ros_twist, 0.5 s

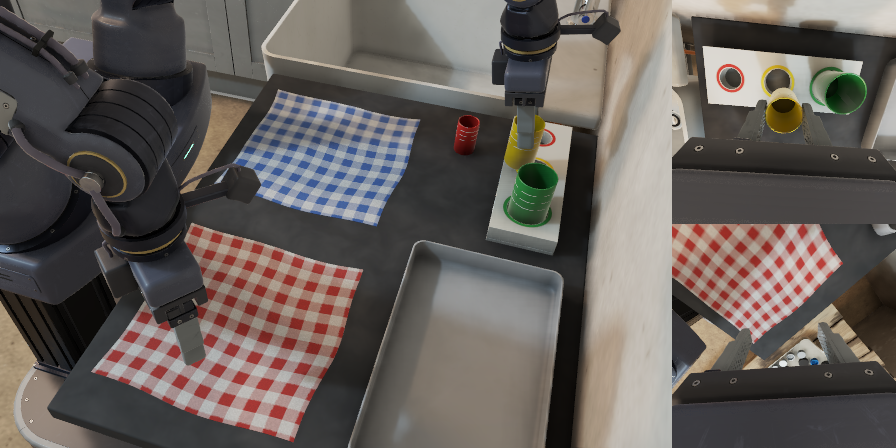R 363 -289 144, 0 0 -100, 77 -64 0, 81. L 656 161 107, 19 0 -98, 1 -100 0, 41. Base. Camera 630 -592 676, -21 65 -73, 95 31 0

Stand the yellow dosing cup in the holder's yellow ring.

right_twist: {linear: {x: 0.000, y: 0.000, z: 0.000}, angular: {x: 0.00, y: 0.00, z: 0.00}}
right_gripper: {position: 0.081}
left_twist: {linear: {x: 0.040, y: 0.017, z: -0.013}, angular: {x: 0.00, y: 0.00, z: 0.00}}
left_gripper: {position: 0.035}
cmd_vel: {linear: {x: 0.000, y: 0.000}, angular: {z: 0.000}}
